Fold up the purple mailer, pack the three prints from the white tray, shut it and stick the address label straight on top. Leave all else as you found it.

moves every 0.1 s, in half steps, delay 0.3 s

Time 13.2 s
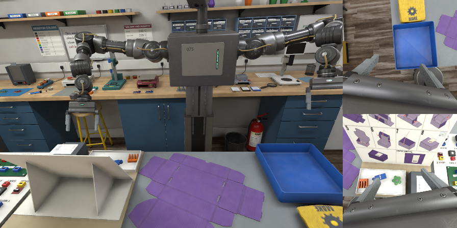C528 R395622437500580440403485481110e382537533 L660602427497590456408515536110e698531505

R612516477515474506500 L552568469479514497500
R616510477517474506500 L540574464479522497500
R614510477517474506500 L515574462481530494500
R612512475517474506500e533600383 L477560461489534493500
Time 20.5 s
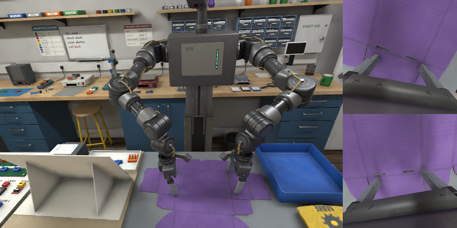C528 R498669402517598500500500400110e447573439 L561669402483598500499500600109e624578427

hold
hold
R502490498 L502492502500500500460
R503470496e492474497 L501470504500500500460
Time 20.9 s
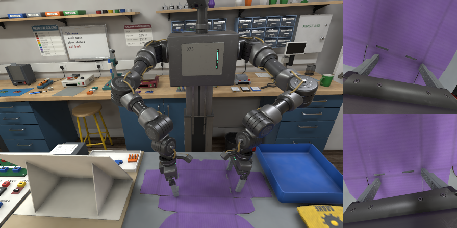C528 R499669401517598501504500400110e448573438 L561669403482598499496500600109e625578427

R522454487499502492500 L493444509500500498460
R546454480500506486500 L485434526499500496460
R571470470499508478500 L471452556501502492460
R584486461499510474500 L458480582500504488460e452476486
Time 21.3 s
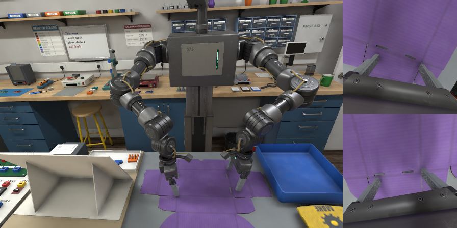C528 R499666400518598501504500400110e447570438 L562665403483598499496500600093e626575426

R591498456498510472500 L450498593502504486460e425464482
R591500454498510472500 L450500597502504486460e413460483
R574514462499508476500 L453500599502502486471e404464489
R555528475500508482500 L451500601502504486500e390464494
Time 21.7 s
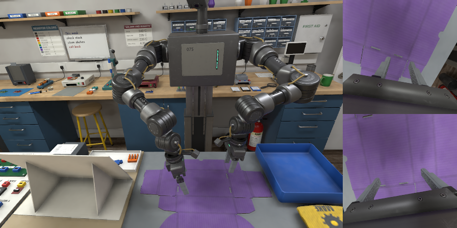C528 R514660393533594499498500400110e454572436 L555657416489599499497500600036e617569424

R529536488499504490500 L452510595502504486500e383476503
R510538497 L453522583502502486500e393502512
R498536498 L464540549e427530516
R498534498 L478554515e465540513
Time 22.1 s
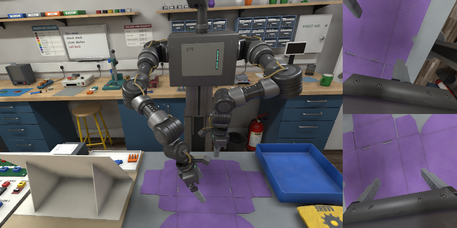C528 R527664386546589497493500400110e463578436 L545657435498600501500499600000e596562422

R502520498 L493554495
L501544490
L501526490
hold
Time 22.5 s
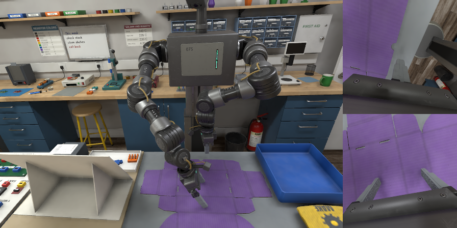C528 R527668386548588497493500400110e466581437 L538666444504600501500499600000e586569425

hold
R500520500 L498504484
L497502474500500502500
R498520500 L496502472502500512500
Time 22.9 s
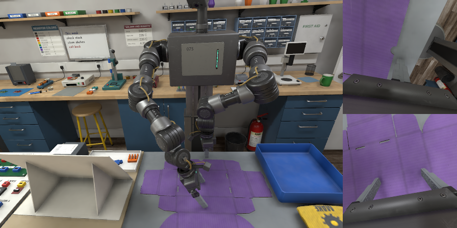C528 R527668386547588497493500400110e466581437 L539670443504600501500499600000e586571425

L498502484503500524500
L499500494503500538500
L499498494502500544500
L501498494503500540500
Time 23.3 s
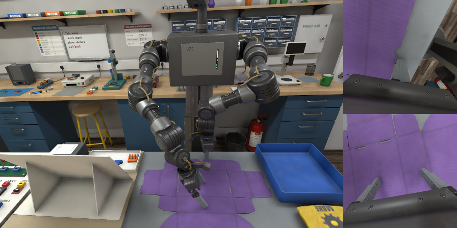C528 R527668386548588497493500400110e465581437 L538670440499600502500498600000e592571424

L501498492502500530500
L501498492496510517500
L501494492487518508500
L501482490480520503500e499478494
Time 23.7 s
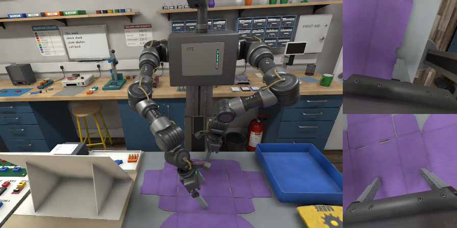C528 R527668386548588497493500400110e465581437 L538669440472596504502496600000e613577425

L498470486474512501500
L497462480472502502500
L497460474470492502500
L495462462472484504500
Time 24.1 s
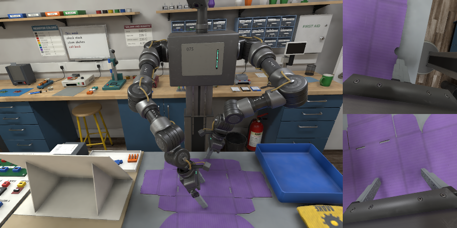C528 R527668386548588497493500400110e465581437 L539667440467594499512506599000e615574425

L493466450474482505500
L492470441480482505500
L493478432488486504500
L492488426496490503500e508480497
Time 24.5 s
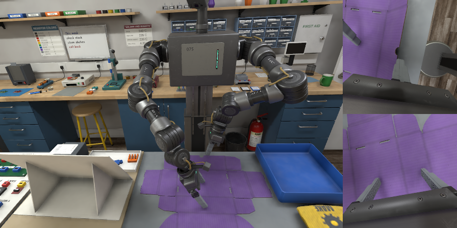C528 R527668386548588496492500400109e465581437 L538660436467592479506524597000e613570423

L494500426504494501500
L495506432508498501500
L498514436510502501500
L499522444510504499500
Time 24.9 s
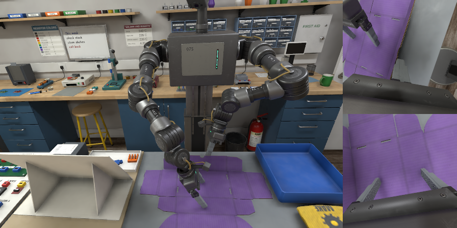C528 R527668386547588496492500400109e465581437 L537655425467590471498530596000e614567423

L500524456510502499500
L506510487507502495500
L515492518503500492500
L528480545504500487500e493466493
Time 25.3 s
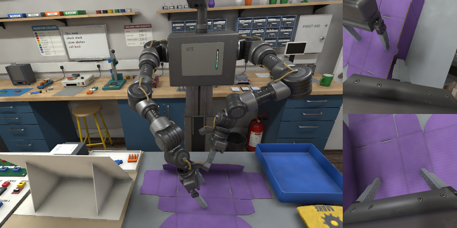C528 R527668386547588496492500400109e465581437 L536658414466591478500523597000e616568423

L540480559506502485500
L555494563512502482500
L563508564513504480500
L574516557515502478500
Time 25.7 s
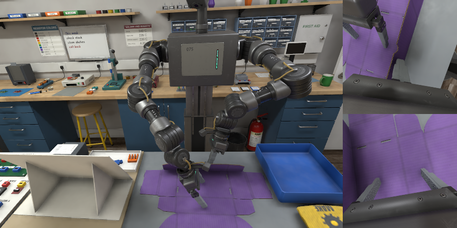C528 R527668386548588496492500400109e465581437 L540656419471594482501519598000e615563422

L583514546515502476500
L588510525515502476500e518484502
L586506507515502478500e524476501
L572502496512502480500e520482501
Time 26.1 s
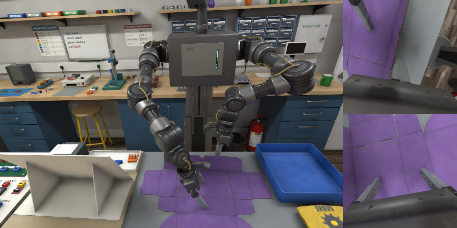C528 R527668386548588496492500400109e465581437 L553657432484598490505511599000e617562422

L552502495508500487500e512490502
L528500496503500492500e508496501
Le502498500
hold
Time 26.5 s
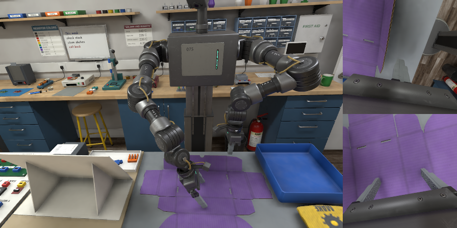C528 R527668386547588496492500400109e465581437 L568658434498600499507501600000e621558423

L499502496502500500500
hold
L499502496
L502506488
